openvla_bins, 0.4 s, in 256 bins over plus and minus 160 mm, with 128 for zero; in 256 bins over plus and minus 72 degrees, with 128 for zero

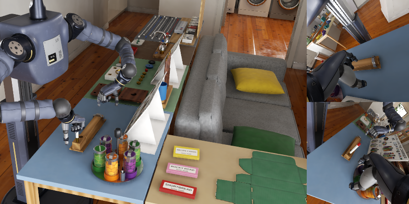R -345 143 1502, -6 88 47, 22 -45 86, 49, tips 15 2 124, 15 90 125, 7 44 74, -10 41 66, -21 39 59. L -236 10 1841, -7 88 47, 99 -2 17, 49, tips 15 -3 125, 15 -91 126, 6 -44 74, -10 -40 66, -21 -39 60. Base. Camera 1034, 7 -88 -48

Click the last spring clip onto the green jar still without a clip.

77 139 99 128 128 128 133 128 128 128 128 128 128 128 128 128 128 128 128 128 128 128 90 153 175 126 159 144 131 128 128 128 128 128 128 128 128 128 128 128 128 128 128 128 128 128 128
